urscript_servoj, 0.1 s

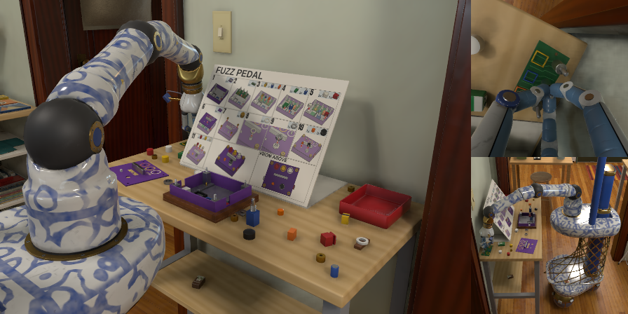R joints -30 65 -8 43 9 58 34, 685 317 41, 21 11 -97, 96 -19 19, 0, tips 0 -7 146, 8 4 146, -7 4 146. Torso joints 532. Base. Camera -272 -591 432, 74 58 -34, 62 -78 0
servoj([-0.5194, 1.1410, -0.1433, 0.7479, 0.1545, 1.0164, 0.5883])
rq_move(254)
set_thumb([0.000, -0.007, 0.146])
set_index([0.008, 0.004, 0.146])
set_middle([-0.007, 0.004, 0.146])
set_torso([0.532])
set_base([0.000, 0.000, 0.0000])

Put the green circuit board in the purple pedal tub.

servoj([-0.5195, 1.1355, -0.1434, 0.7474, 0.1542, 1.0215, 0.5885])
rq_move(253)
set_thumb([0.000, 0.005, 0.139])
set_index([-0.009, -0.005, 0.135])
set_middle([0.009, -0.005, 0.135])
